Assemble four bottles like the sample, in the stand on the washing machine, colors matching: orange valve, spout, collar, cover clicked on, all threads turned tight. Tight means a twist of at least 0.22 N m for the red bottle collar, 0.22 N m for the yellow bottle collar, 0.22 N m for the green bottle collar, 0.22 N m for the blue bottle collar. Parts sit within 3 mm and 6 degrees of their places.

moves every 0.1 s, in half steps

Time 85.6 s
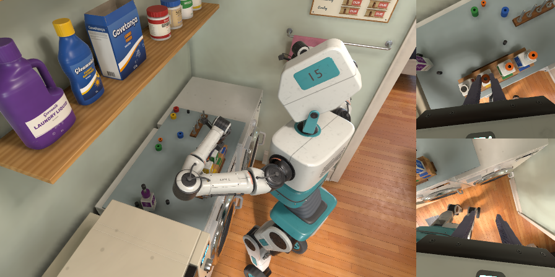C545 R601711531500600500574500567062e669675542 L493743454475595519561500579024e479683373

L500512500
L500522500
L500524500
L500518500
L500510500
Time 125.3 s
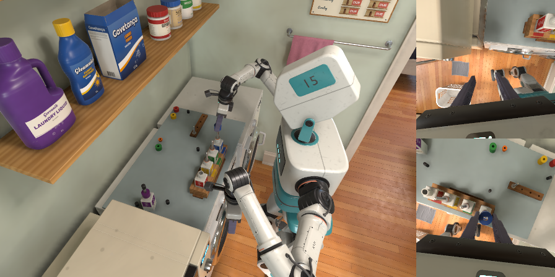C545 R507729493482598503514500599037e562678550 L518726361500600500509500600060e552681298

hold
hold
R500520500
R500540500
R499548503
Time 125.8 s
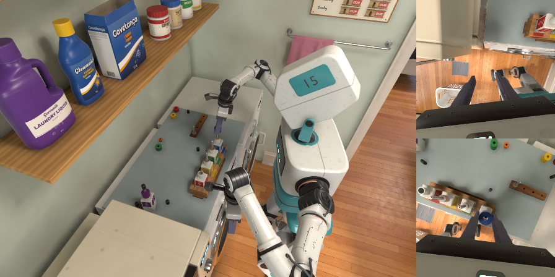C545 R507733493483598503513500599037e562680550 L518726361500600500509500600060e552681298

R499550503
R500544500
R499534498
R500518500
R500506500
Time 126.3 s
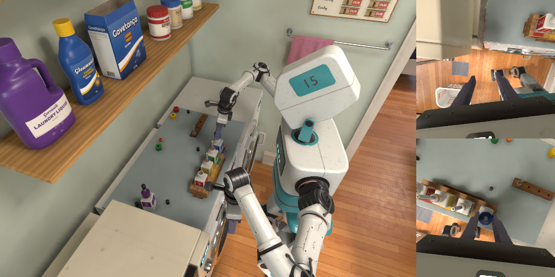C545 R506744493483598503513500599037e562684551 L518726361500600500509500600060e552681298

hold
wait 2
R500502500
R500508500
R500512500
R500512500
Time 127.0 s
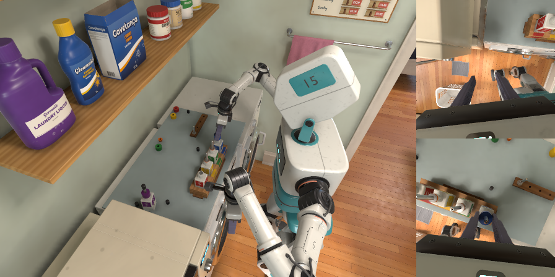C545 R507746493483598503513500599037e562685552 L518726361500600500509500600060e552681298

R500512500
hold
hold
hold
R500504500
R500506500500500500513
